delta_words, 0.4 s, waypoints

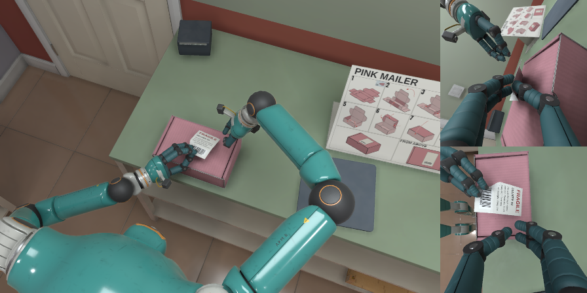R 0 1073 563, -36 93 13, 35 1 94, 4, tips 0 -11 145, 12 10 147, -12 10 146. L -112 1111 527, 85 5 53, 16 92 -35, 0, tips 0 5 145, 12 -6 146, -12 -9 146. Base. Camera 1232, -2 90 44, 100 2 0

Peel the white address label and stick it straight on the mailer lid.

R right 0t500501500i500499500m500500500 L left 1 down 9 near 1 tipnear 8 ccw 1 tipleft 4 open 1t500496499i500504498m500504499 B500500500
